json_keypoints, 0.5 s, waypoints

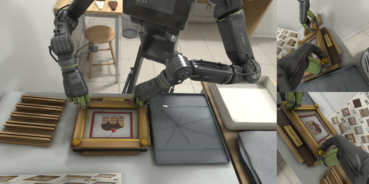R 465 -124 856, -1 0 -100, 64 77 -1, 16, tips 16 33 123, 23 63 124, 5 63 124, -10 40 63, -21 39 56. L 365 89 857, 0 -1 -100, -51 86 0, 16, tips 16 -33 122, 23 -65 125, 6 -65 124, -10 -40 63, -21 -39 57. Base. Camera 828 210 1452, -64 -20 -75, -39 92 9
{"right": {"points": [465.5, -123.4, 975.9, 453.4, -137.4, 856.0, 476.1, -110.0, 855.8], "thumb": [16.2, 32.6, 123.4], "index": [23.0, 63.2, 124.5], "middle": [5.5, 63.2, 123.6], "ring": [-10.1, 40.1, 62.6], "little": [-20.9, 39.1, 56.4]}, "left": {"points": [366.0, 89.6, 977.4, 356.1, 104.3, 857.3, 374.6, 72.9, 857.5], "thumb": [15.7, -33.4, 122.5], "index": [23.2, -64.9, 124.9], "middle": [5.8, -64.8, 124.3], "ring": [-10.2, -40.3, 63.2], "little": [-21.3, -39.1, 57.4]}, "base": [0.0, 0.0, 0.000]}

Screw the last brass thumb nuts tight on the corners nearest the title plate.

{"right": {"points": [466.6, -121.9, 975.2, 456.3, -122.5, 855.3, 476.6, -122.1, 855.2], "thumb": [18.6, 62.9, 110.2], "index": [20.9, 48.5, 119.3], "middle": [5.3, 51.4, 118.8], "ring": [-10.0, 40.1, 58.6], "little": [-20.8, 39.2, 53.7]}, "left": {"points": [367.9, 90.9, 978.4, 370.6, 99.3, 858.3, 364.2, 79.8, 858.5], "thumb": [18.4, -59.7, 111.4], "index": [21.4, -45.8, 118.2], "middle": [5.6, -49.4, 118.0], "ring": [-10.1, -41.3, 57.5], "little": [-20.9, -39.9, 52.8]}}
